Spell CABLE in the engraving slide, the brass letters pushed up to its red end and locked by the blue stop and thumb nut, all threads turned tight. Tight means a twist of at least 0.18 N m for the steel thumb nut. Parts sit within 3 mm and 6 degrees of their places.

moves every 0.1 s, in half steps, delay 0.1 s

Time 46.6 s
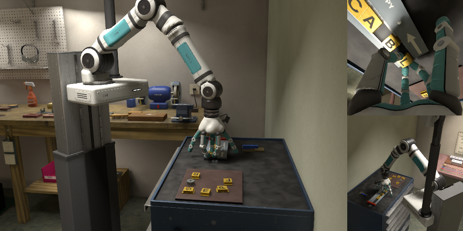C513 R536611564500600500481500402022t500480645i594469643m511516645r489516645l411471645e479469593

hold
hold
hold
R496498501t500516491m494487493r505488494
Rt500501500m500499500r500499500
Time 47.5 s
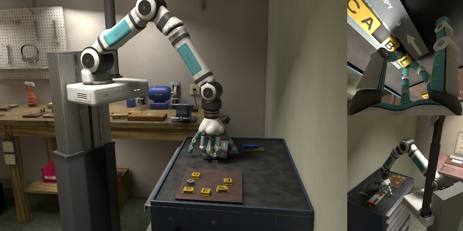C513 R536612564500600500481500402027t500478646i594469643m512517646r489518646l411471645e479469593

R499492504t500496500m503503500r497503500
R499488511t500496500r497503500
R501488523r498502500
R505494534i507498496m502502500r498502500l491497495
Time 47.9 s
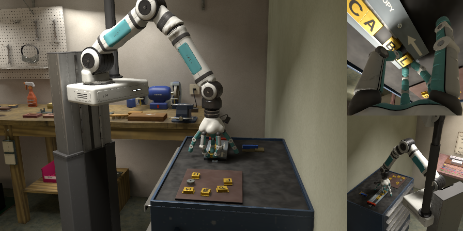C513 R536611566500600500480500402034t500474645i594469643m514520645r486520645l411471645e479468595

R508498542
R506498542500498500500
R504498537i502499498
R502498529i500500499
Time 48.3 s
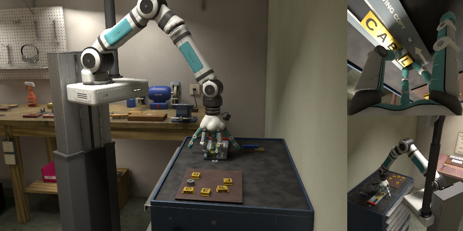C513 R538610575500600500481500402036t500474645i601468640m515521645r485522645l402469641e480467599

R500498517
Rt500500501i501500499
Ri501500499
Ri501500499
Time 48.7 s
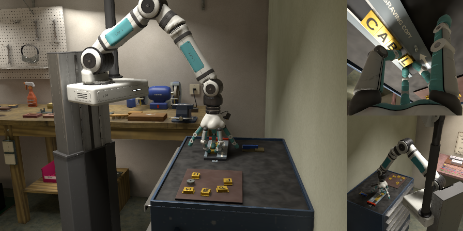C513 R538610578500600500481500402037t500474646i596469643m515522645r485522645l402468641e480467601

R497496499
R497482499i504498497
R496466495499498498500t500499500i513495490m500500501r500500501l495498497
R493460479499492498500i512496492m501501501r499501501l490497493
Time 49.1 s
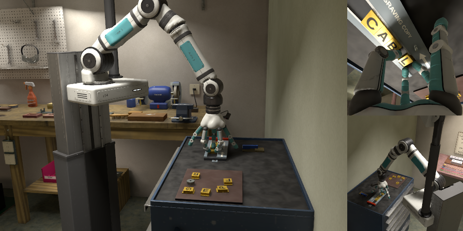C513 R538608577500600500482500402037t500474646i593470644m515522645r485522645l402468641e479465601

R490466459500482500500t500498500i516495488l490497492
R487480426502466499500i512496490l493498494
R482492398501454497500i507498494l494498495
R476498381501448497500i504499497l496498496
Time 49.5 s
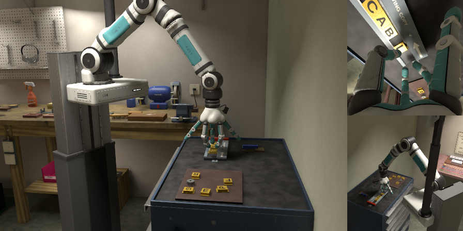C513 R537602569500600500495500400039t500472646i607465634m516522646r484522646l392465633e476463597

R476498375499444498500i504499496
R475500373499442496500
R475498373499440496500i503499497l499500499
R475498373501440497500
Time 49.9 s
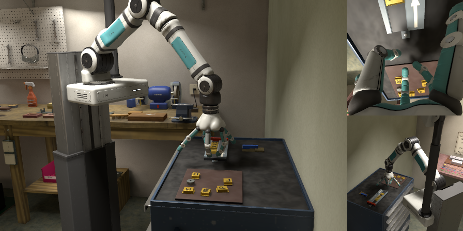C513 R532603539502600501540500408039t500472646i611464631m516522646r484523646l388463630e471470581

R477498371501442497500
R477498371501442497500
R477498372499442498500
R479498376499442498500
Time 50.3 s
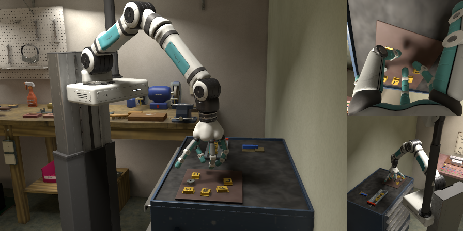C513 R527602512503600504575501434039t500472646i612464629m516522646r484523646l388464629e468482568

R479500383501446497500
R481508403501456497500
R486518429499466498500
R493526460497480499500
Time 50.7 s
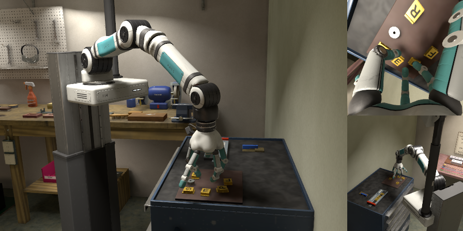C513 R523604489502600507594500465039t500472646i612464629m516522646r484523646l388464629e466500558

R494528483498492501500
R499518496
hold
hold
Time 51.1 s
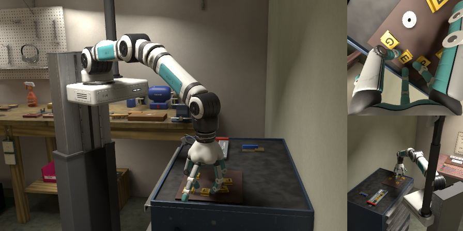C513 R523609484501600506596501471039t500472646i612464629m516522646r484523646l388464629e466506556

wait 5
R499498503
hold
hold
hold
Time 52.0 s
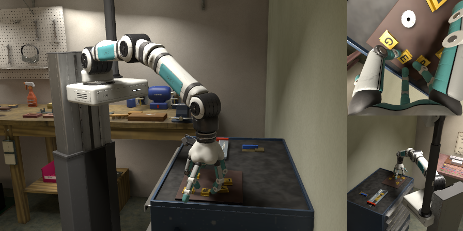C513 R523609485501600506596500470039t500472646i612464629m516522646r484523646l388464629e466506557

R497510503t500502500m498498500r501498500
R498520505t500506500m497496500r503495500
R497516503t500509500r505492500
R498506501t500504500m497496500r502497500
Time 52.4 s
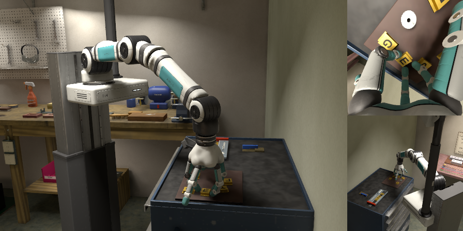C513 R523612485501600506596500470033t500476646i612464629m514520646r486520646l388464629e466507556

Rt500504500m497496500r503496500
Rt500501500m499498500r500499500
Rt500513494i498501502m494492495r507490495l502501502
R497500503t500524484i494502505m488483487r513482487l505501504
R497486503t500529479m485478483r516477482l506502505
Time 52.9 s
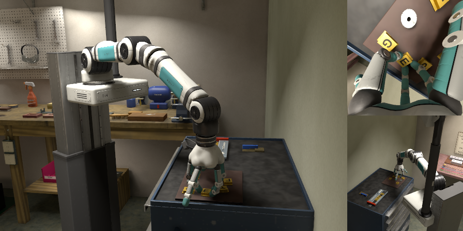C513 R523612485502600506596500470026t500479647i612464630m512517647r488517647l388464630e466508556

R498468505t500527481i494502505m487480485r514478484l506502505
R499454511500504500500t500528479i494502505m487478483r514476482l506502505
R501452523500510500500t500529479i494502505m487477483r514475482l506502505
R506466547500524500500i494502504l506502504
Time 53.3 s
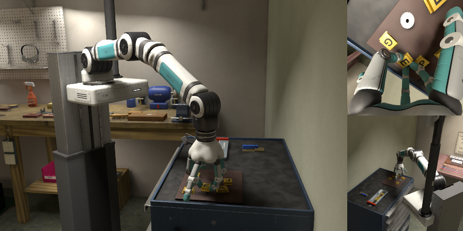C513 R523606486502600506595500469022t500482645i604467637m510517645r490517646l396466636e466500558

R508482573500538500500i493502504l506502504
R512492597500550500500i493502504l507502504
R516496613500558500500i493502504l507502504
R516498619500564500500i493502504m488477483r513475481l507502504
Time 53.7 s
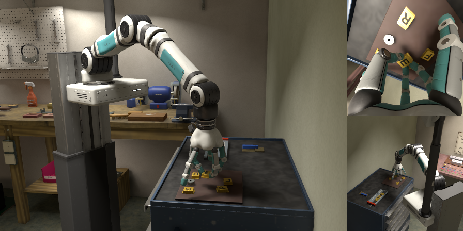C513 R526603503503600505581500442022t500482645i596469642m510517645r490517646l403469641e468483567

R516498621502564499500r513474481l506502503
R516496621502564499500
R516498619500564500500
R516498619501564502500i498500500m489476484
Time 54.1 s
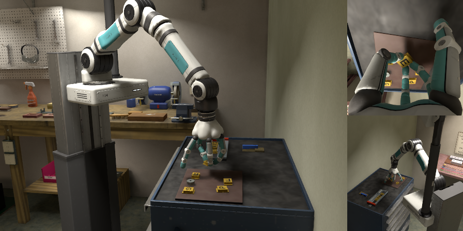C513 R530603529506600502546500411022t500481645i590471645m510517645r490516645l410471645e470470579

R516498619502564499500
R516498613502562499500
R512500604502556499500r512474482
R511510581500544500500
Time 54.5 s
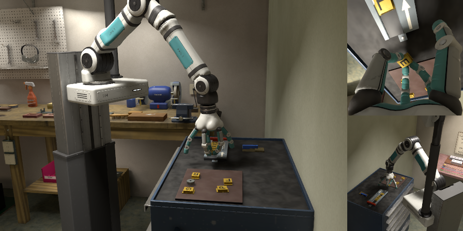C513 R534603553506600500502500400022t500481645i588471645m510517645r490516645l410471645e473464591

R506520555500532500500
R502528529502518499500
R498528513m490476484r511473481
R497518503
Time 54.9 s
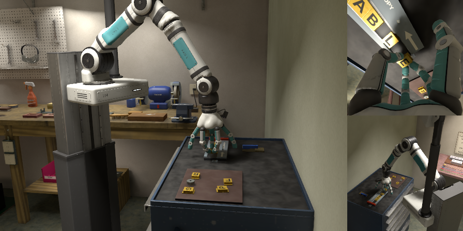C513 R536608564506600499481500402022t500481645i588471645m510517645r490516645l410471645e476465594

R498506501500500500500
hold
hold
hold
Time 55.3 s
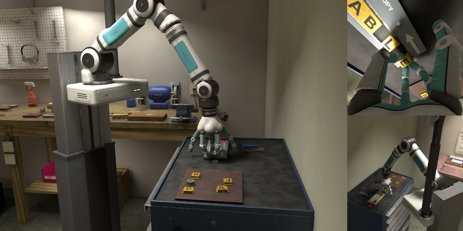C513 R536610564506600499481500402022t500481645i588471645m510517645r489516645l410471645e477466594

hold
hold
R495496498
hold
Rm491476484r511473481
R497498499
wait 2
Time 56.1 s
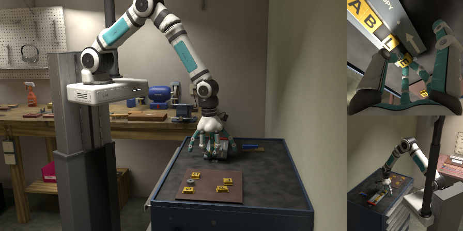C513 R536609564506600499481500402022t500481645i588471645m510516645r489516645l410471645e477466594

R496502501500498500500
R496506501500496500500
R498510501500496500500m492476485r510473481
R498508501
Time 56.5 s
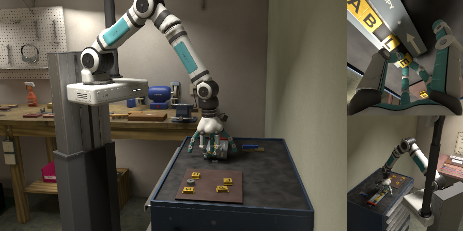C513 R536611564506600499483500401022t500481645i588471645m510516645r489516645l410471645e477467593

R496506501
R496500499
R496498499
hold
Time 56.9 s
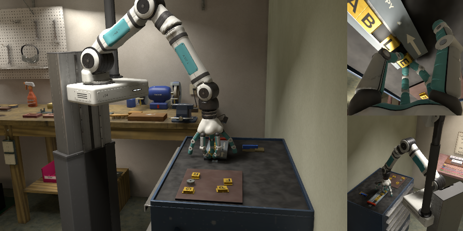C513 R536612564506600499483500401022t500481645i588471645m511516645r490516645l410471645e478468593

Rt500523485m494481489r510481487
R496498501t500508496m498493497r502492497
Rt500499500m500501500r499500500
Rr499500500
